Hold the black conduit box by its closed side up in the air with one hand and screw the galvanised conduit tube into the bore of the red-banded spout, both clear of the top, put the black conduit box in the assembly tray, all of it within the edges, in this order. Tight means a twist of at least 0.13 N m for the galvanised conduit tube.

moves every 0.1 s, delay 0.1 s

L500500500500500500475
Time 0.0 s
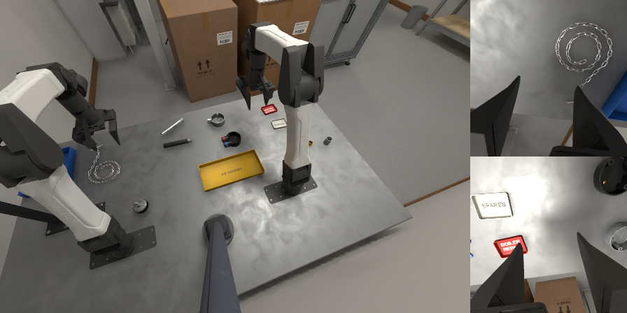C560 R523634385501600496405500467075 L383636335501600498406500467075

R497501497501493502500 L506500506502505500500
R491501491502483504500 L514501514506512499500
R485502484503470507500 L525502525511520498500
R478503479505459510500 L534503533515528497500
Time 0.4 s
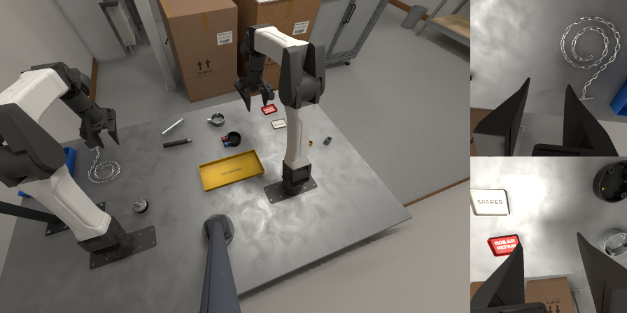C560 R521635383498600498411497455075 L387636338502600502403502476050

R475504476506453512500 L539503538516532497500
R474504475506451513500 L541505539517534497500
R474507474506450513500 L542508538517534497500
R473511472506450512500 L542514536517533497500
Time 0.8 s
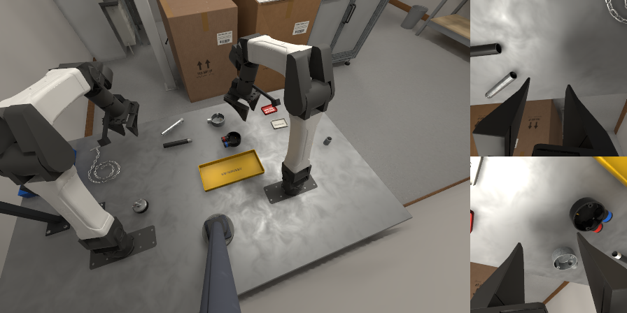C560 R512636374483599499454491412075 L401638353511597521402507518050

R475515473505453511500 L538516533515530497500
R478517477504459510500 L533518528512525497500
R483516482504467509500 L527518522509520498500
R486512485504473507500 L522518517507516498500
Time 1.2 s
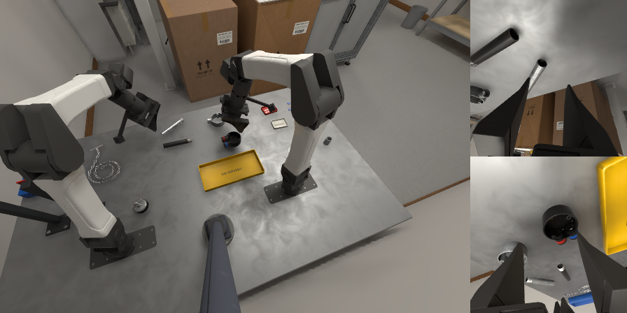C560 R503642365472596492511494401075 L414643365524591533415504553050

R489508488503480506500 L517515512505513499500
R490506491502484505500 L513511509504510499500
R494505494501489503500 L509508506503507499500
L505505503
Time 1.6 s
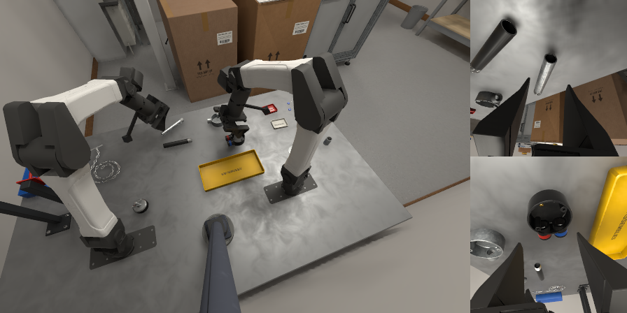C560 R499646361468594487536499407075 L420648369531589535424501565050

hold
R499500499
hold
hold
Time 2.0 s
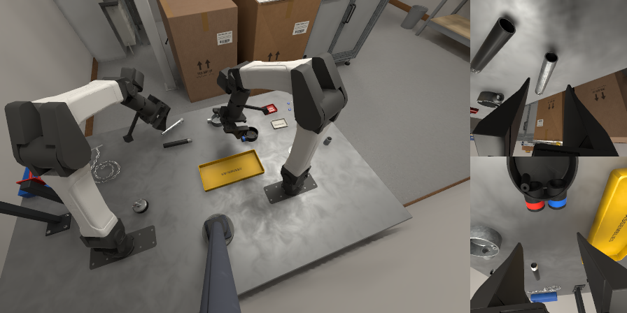C560 R499646360468594487538500408075 L420648370531588535425500566050

R501500500
R512500504500501501500
R524500508500502500500
R536499512500504500500
R539499511500504500500
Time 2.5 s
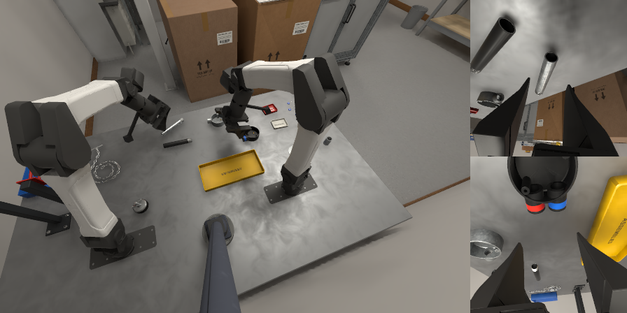C560 R501646361468594487537500407075 L420648370531588535425500566050

R535499509500504500500
R529499508
R522499506499502501500
R517499504
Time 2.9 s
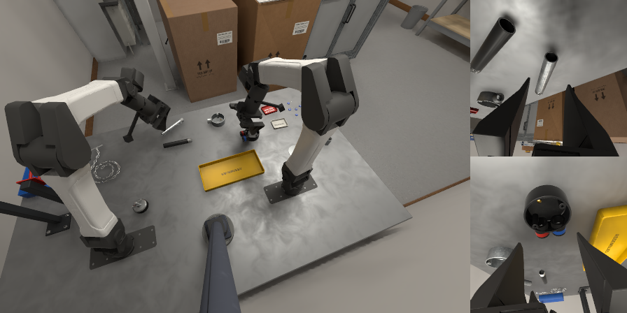C560 R516646366468594489532500405075 L420648370531588535425500566050

R510499502500501501500
hold
hold
hold
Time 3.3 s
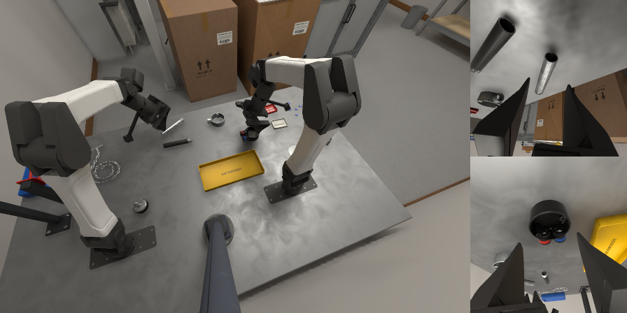C560 R520646368467594489531500405075 L420648370531588535425500566050

R498506497500502499500 L506507505500502500492
R496512495501504498500 L509512509501503501500
R497518495501504498500 L511516511502503501500
R498520496 L510517510503503501500
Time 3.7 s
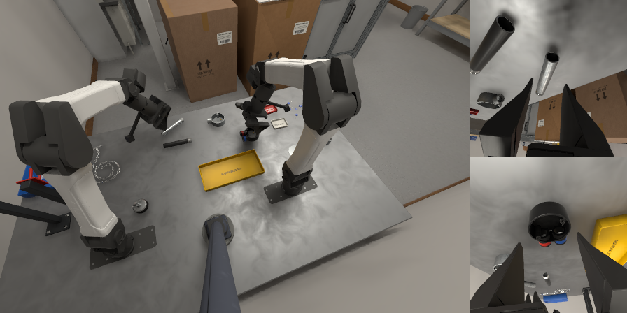C560 R520648367468594490528499404075 L422650371532588535426500567042

R499520498500501499500 L506517508
R499519498 L503518504
R499516498 L501517501
R500513498 L501515499499501501500
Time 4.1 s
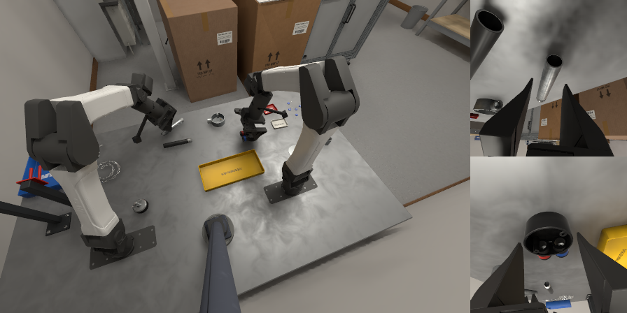C560 R519655366469595491527500404075 L424655374532587537427497569042

R500510499 L501512499
R500508500 L501510499
hold
R501503499
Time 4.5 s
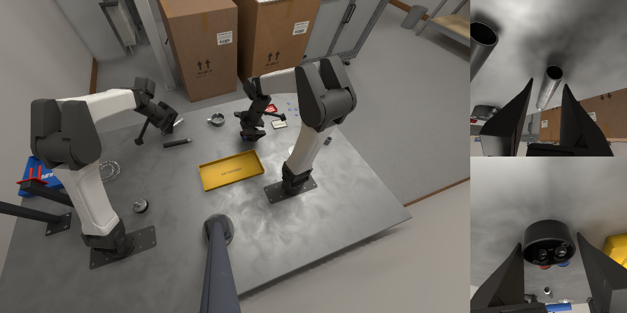C560 R519658366469595491527500404075 L425659374532588536428497569042

hold
hold
R500502499500500499460 L501507499499501500460
R500502499500500499460 L501507499499501500460
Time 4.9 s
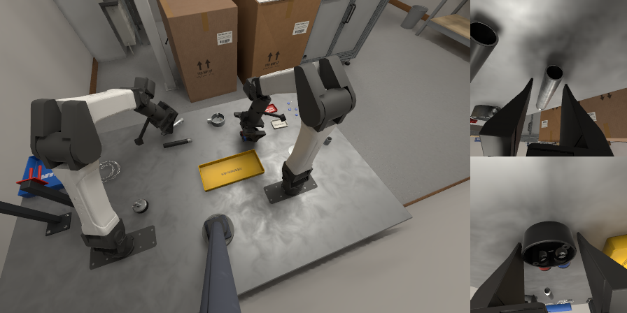C560 R519659366469595491527500404075 L425658374532588536428497569042

R501502499500500499460 L501506500500500501471
R501502499499500499490 L500506501
R501500499499500499490 L499505501
R500490499500500500490 L498494502
R498477500 L498480501
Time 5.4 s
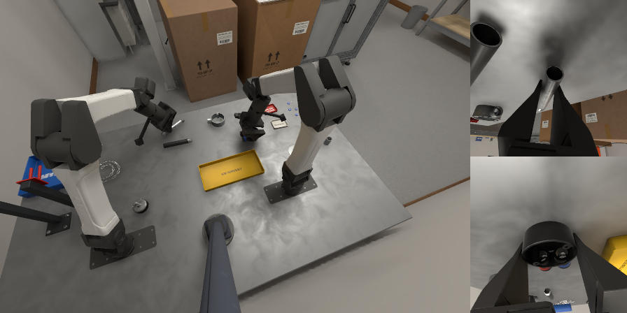C560 R519659366469595491527500404065 L425659374532588536428498569019

R491463501500499501500 L501464496499502501500
R483456502501498503500 L504452489498504501500
R468463499501496506500 L507451477496508502500
R455474495499494508500 L512457465494511502500
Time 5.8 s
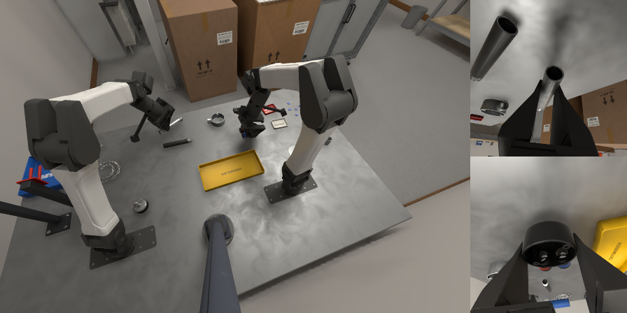C560 R516649365470595489528498404065 L425650370533590530429502571019

R447481493498493509500 L515465456491513501500
R445485493497493509500 L516468452490514501500
R449487492497494508500 L516471454490513501500
R453488492498494507500 L517473459491512501500
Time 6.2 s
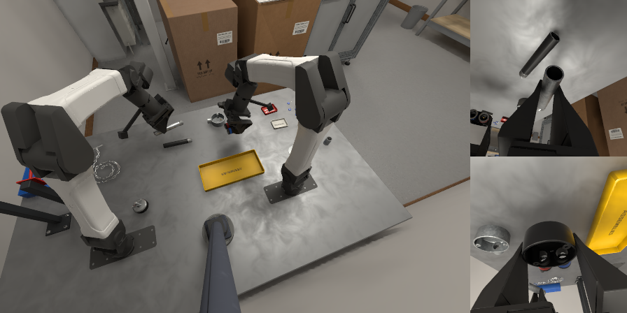C560 R502642364463592485535499406065 L429639357534593516439508579019

R460488494498495507500 L521477473494509500500
R466489496498495506500 L524482487496506500500
R473490497499496505500 L523487498499503499500
R479492497499497504500 L520493504
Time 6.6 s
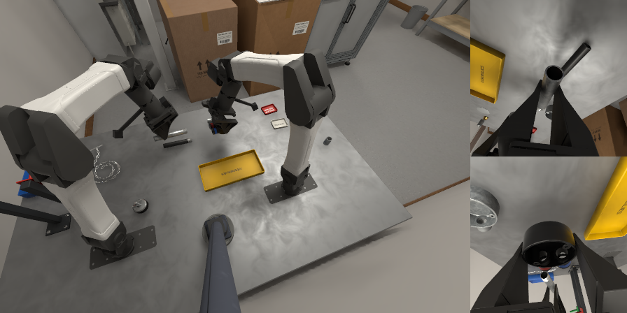C560 R485639361458588478542498409065 L437631343533594499451518585019

R484493498499498504500 L514497505
R486494499 L511499505
R490494499 L507499503
hold
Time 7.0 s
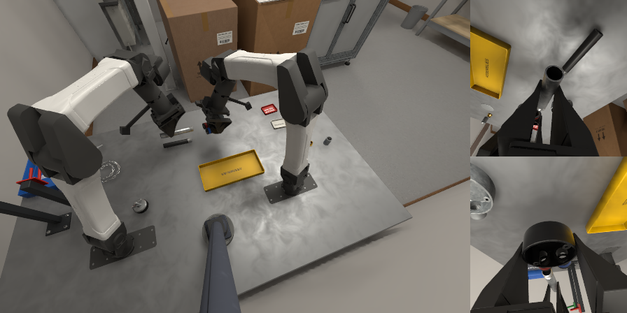C560 R480638360456587476545498411065 L442629344533594499452518586019

hold
hold
L508499502500501499500
L513501504501501498500
L514502505501501497500
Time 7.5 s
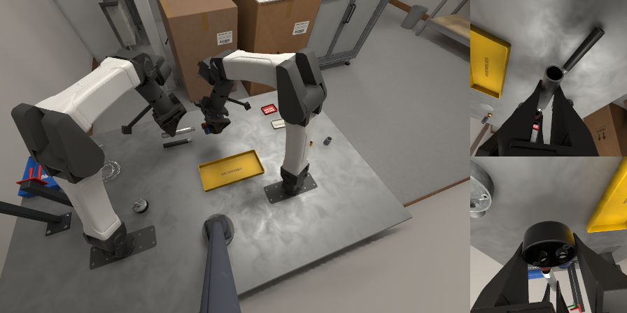C560 R479638360456587476545498411065 L443629345534594498452519586019

L512501504501500497500
L510500503
L508499503501500498500
L507499504
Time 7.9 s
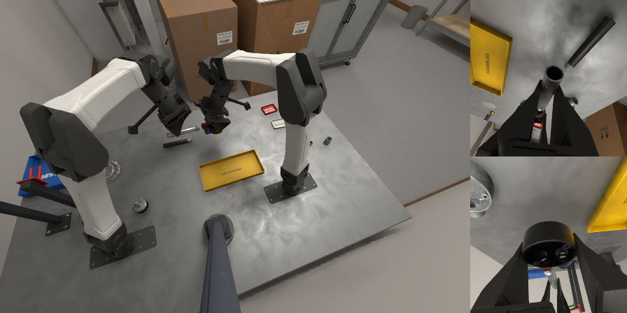C560 R479638360456587476545498411065 L447630346536593499453519586019

L506499504
hold
L504498502
hold
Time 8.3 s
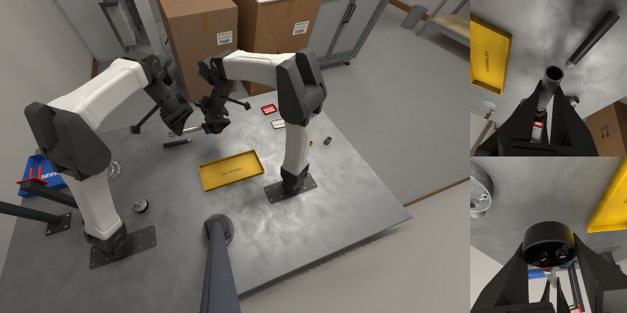C560 R479638360456587476545498411065 L449631347536593499453519586019

hold
L505499502501500499500
L507499502
L507499503
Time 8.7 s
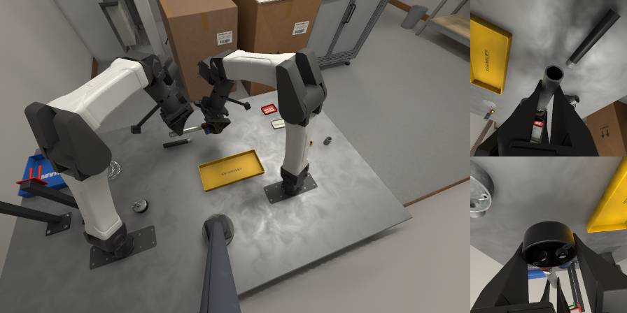C560 R479638360456587476545498411065 L449631347536593499453519586019

L506499503500500499500
L505499503
L504499502
hold
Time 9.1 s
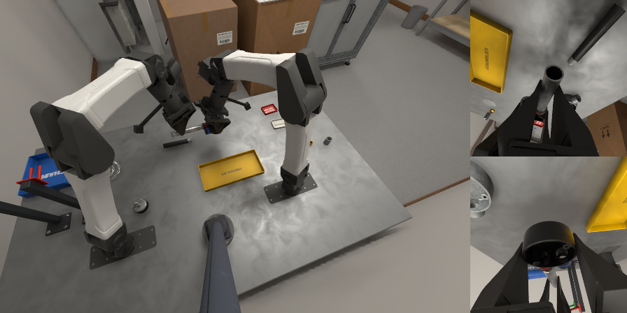C560 R479638360456587476545498411065 L451631348537593499453519586019

hold
L503498502506501503500
L502498502513503506500
L502498503523505511500
L502497503529506514500
L501496503532506516500
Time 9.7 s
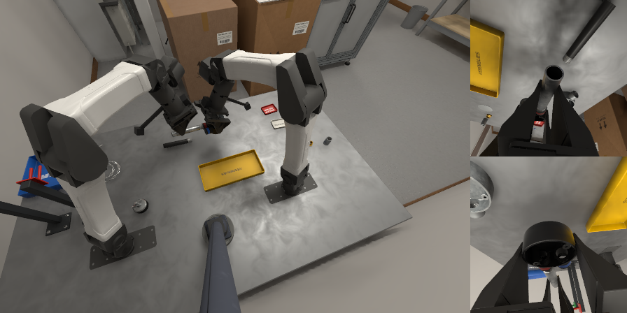C560 R479638360457587476545498411065 L451631348529595511455503589019

L501494502532506515500
L501493502528505512500
R495495501 L501493501522504509500
L502492501514503504500
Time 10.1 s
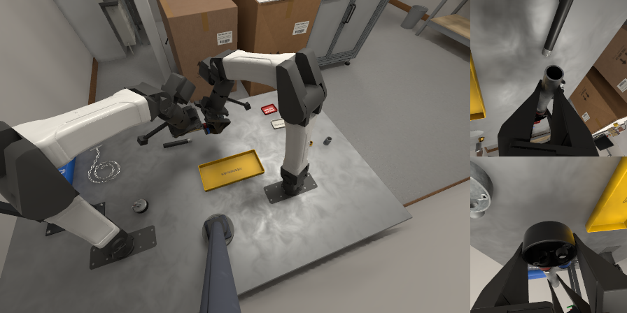C560 R479638360457587476545498411065 L450631349511589545466461586019

hold
hold
hold
L502493501508502502500
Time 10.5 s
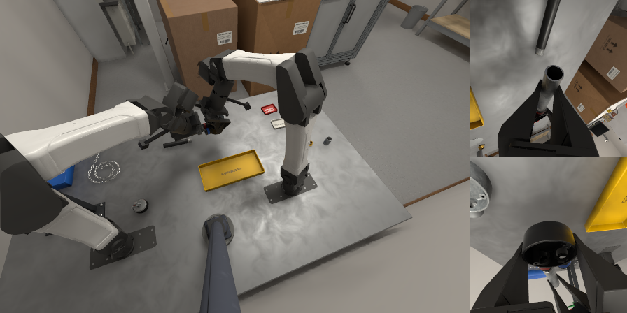C560 R479638359457587476545497411065 L450631349508584553470451582019

L502492501514503505500
L501493501521504509500
L501493502527506512500
L501493502531506514500
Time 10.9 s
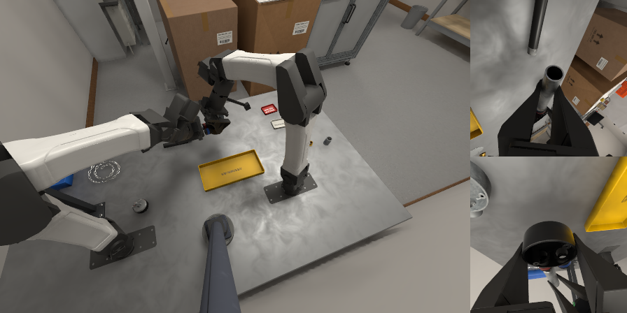C560 R479638359457587475545497411065 L450631349503574567478435573019

R495495503501500503500 L500492501531506515500
L500493501531506515500
L499493500531506515500
R495496503 L499494500532506515500
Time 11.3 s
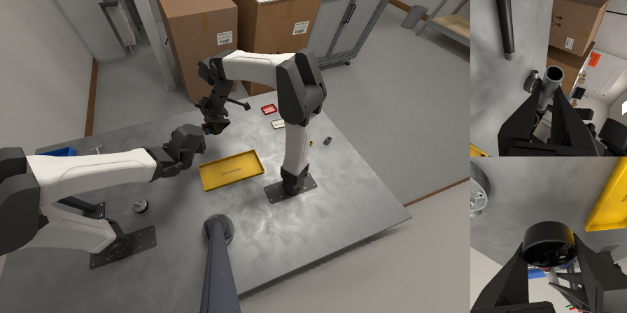C560 R479638359457587475545497411065 L450631350498544590499410544019

L498494499531505514500
L498494499526503512500
L497495498520502508500
L496496497512500504500
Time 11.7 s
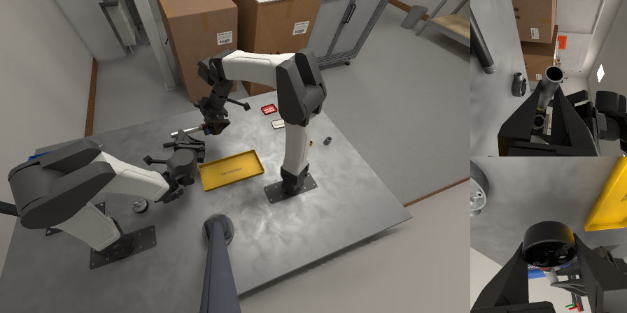C560 R479638359457587475545497411065 L450630350500510599520402510019

hold
hold
hold
L496497499502499498521
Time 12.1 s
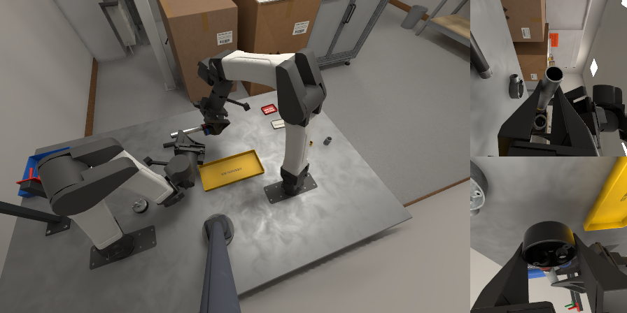C560 R479638359457586475546497411065 L450629350501504600523403504019

hold
hold
hold
L499499500497502497520
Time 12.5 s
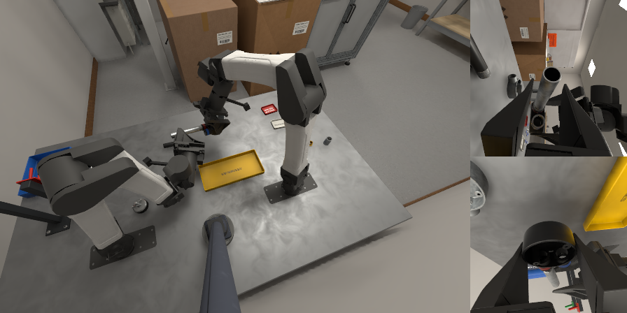C560 R479638359457587475546497411065 L450629350501503600522403503040

L500499502491507492500
L501498503483513487500
L502498504476518482500
L502501502469522475500
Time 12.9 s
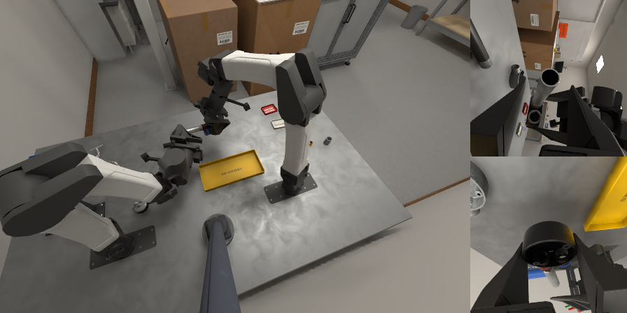C560 R479638359457587475546497411065 L450628351514516598512402514060

L501504500463523467500
L500504497461521460500
L500502495461518455500
L500500496462513451500
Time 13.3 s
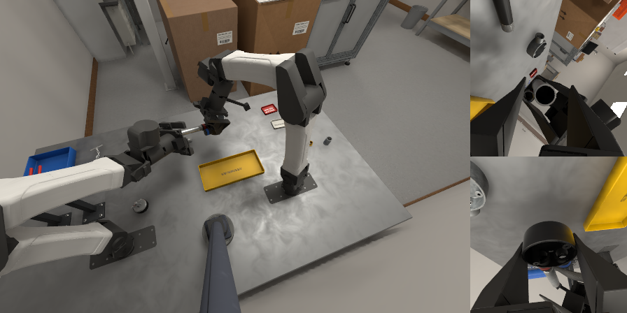C560 R479638359457587475546497411065 L451630351553541574482420558060

L500497497464507450500
L500498499462501450500
L500499500460496453500
L500499500456492457500
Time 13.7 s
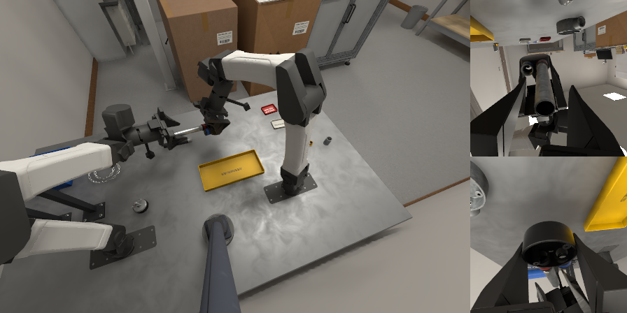C560 R479638359457587475546497411065 L452630350582526551453479586060

L500498500452490463500
L500499499449490467500
L500499499448490469500
L499500499447490469500
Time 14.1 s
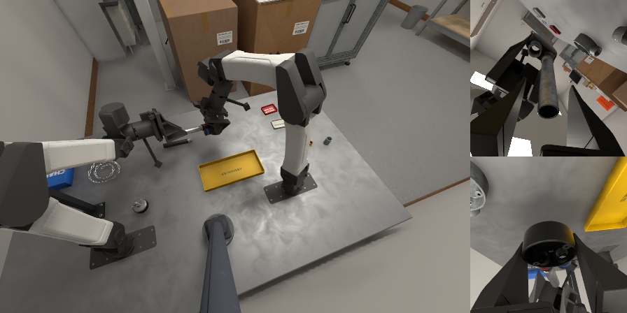C560 R479638359457587475545497411065 L452629350585517549449547572060

L499499500446489469500
L500499501447489470500
L501498501447489469500
L501500500450490471500
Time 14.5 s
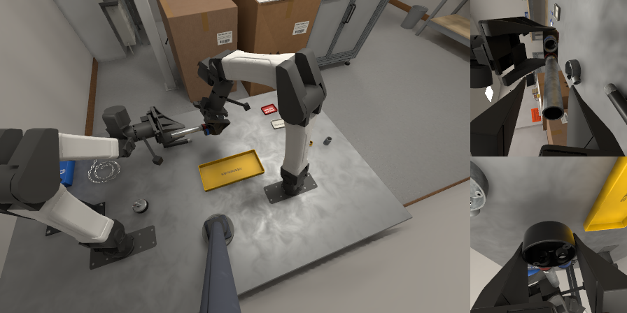C560 R479638359457587475545497411065 L452629349585517549473595513060

L500502499452491472500
L500502499459492477488
L499502499465493481500
L498502500476495487500
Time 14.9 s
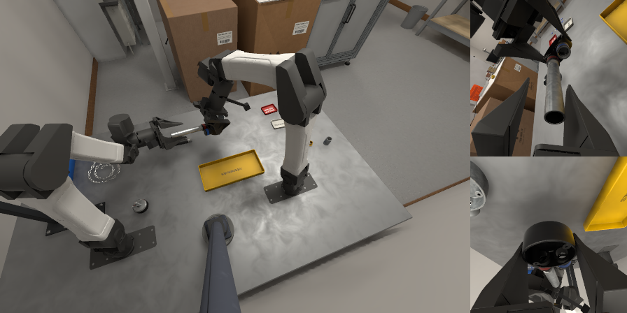C560 R479638359457587475545497411065 L452629349586517549512585449048

L498502501488498493500
hold
hold
hold
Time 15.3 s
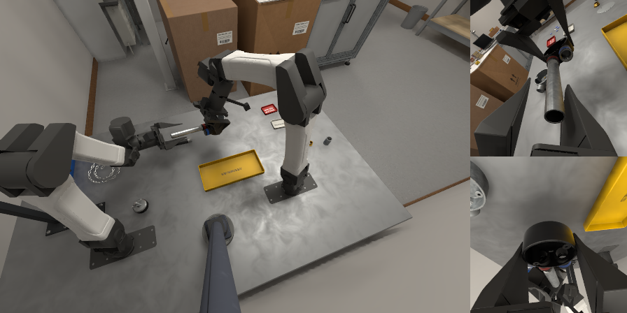C560 R479638359457587475545497411065 L452629349586517549521575437048

L500501499
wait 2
L499503497511503507460
L499504495525507514460
L500503496540510523460
L499500500551511528478
L499500500556512531500
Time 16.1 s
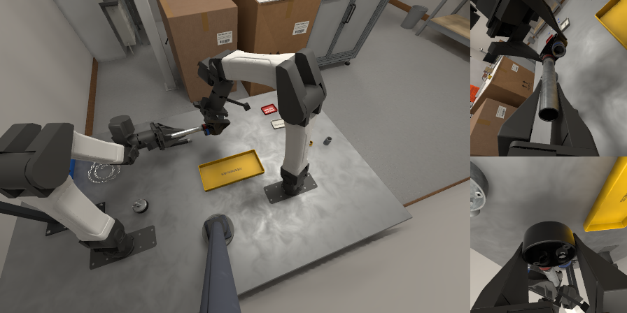C560 R479638359457587475545497411065 L452631348586518548504591459019

L498500500557512531500
L498501500556512531500
L499501500556512532500
L498501500556511532500
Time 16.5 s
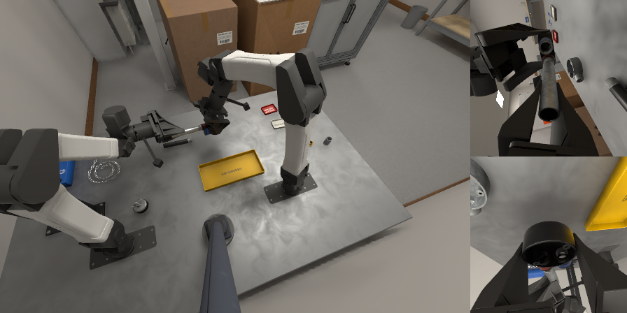C560 R479638359456586475545498411065 L452630349586517548464587534019

L498502500557511532500
L498502501557511532500
L498501501556511532500
L498501502557510533500
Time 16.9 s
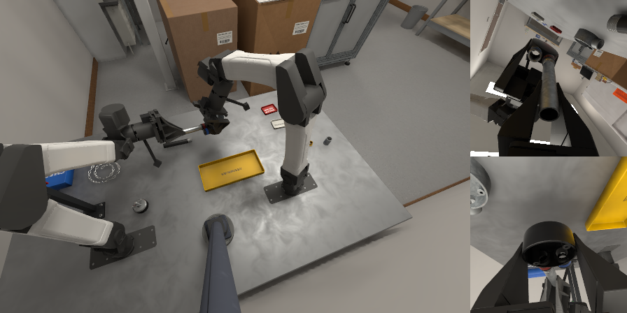C560 R478638359456586476545498411065 L452630349587517547450521584019

L497501502557510533500
L497500502558510533500
L497500502558510533500
L497499503558509532500
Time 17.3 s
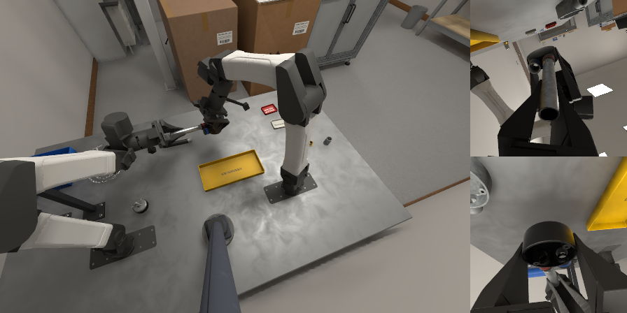C560 R478638360455586476545499411065 L452629350587517547472439574019

L497498503557509531500
L497498503550508528500
L498497502539506522516
L498497502513500507500
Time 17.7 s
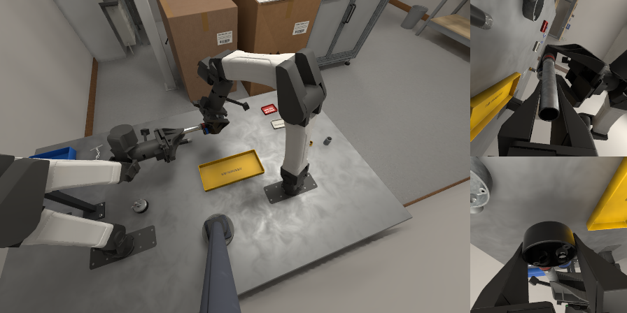C560 R478638360455586476545499411065 L452630350587518547507403523019

L497499503487495492500
L497501502464491480500
L499501501451489473500
L498499501445488470500
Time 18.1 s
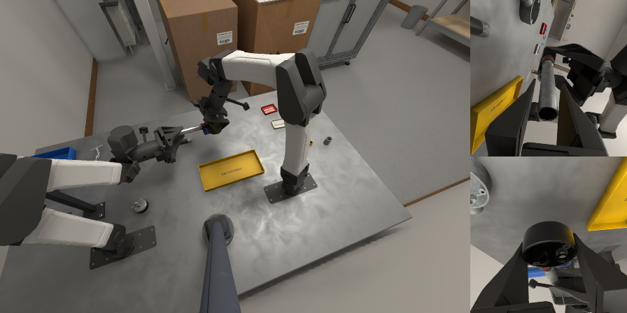C560 R478638360456586476545499411065 L452630350586518547507403524035

L500499500444488468500
L499499500443488468500
L499499499443488468500
L500500499443488468500
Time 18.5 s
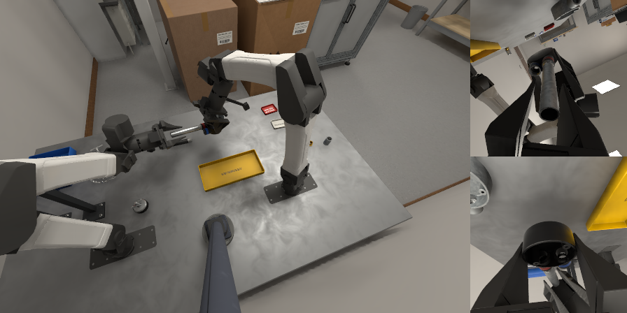C560 R478638360456586476545499411065 L452630350586518548466449579035

L500502499442488468500
L500502498442489468500
L500501498442489468500
L500501498442489468500
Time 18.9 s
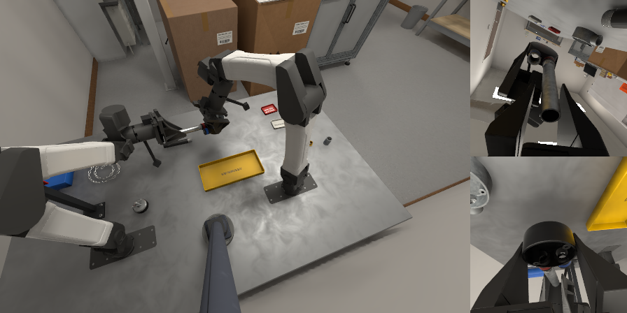C560 R478638360456586476545499411065 L452630349586518548449522583035

L501500499443489468500
L500499500442488468500
L500499500443488469500
L500499500442488468500
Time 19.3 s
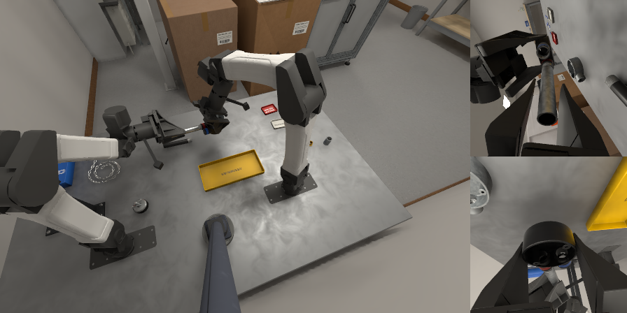C560 R478638360456586476545499411065 L452631348586518547468592523035

L500500499444489469500
L500500499450491473500
L500500500462493480465
L499501500489497494500
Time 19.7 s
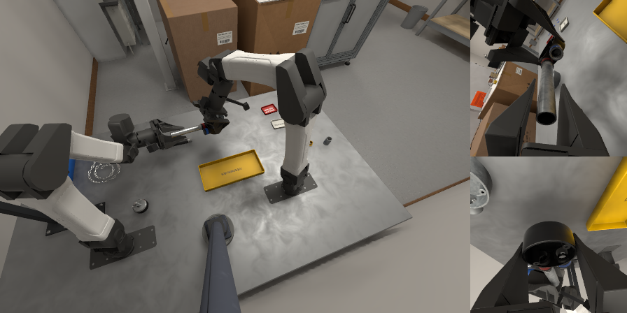C560 R478638360456586476545499411065 L452630348586518547504591459035

L498502500515502508500
L500502499537508520500
L500502500550510527500
L499502500556511531500
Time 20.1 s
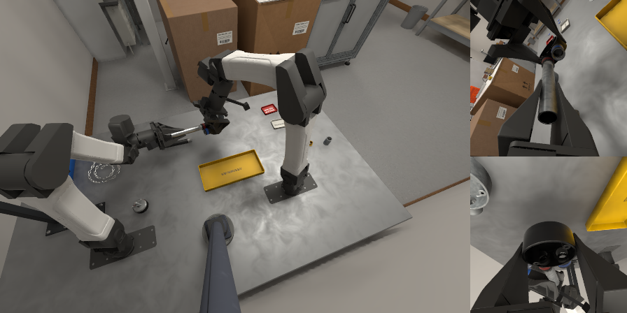C560 R478638359456587476545498411065 L452630348586517547504591460019

L497501501557511532500
L497500502557511532500
L498500502557511532500
L498500503557511532500
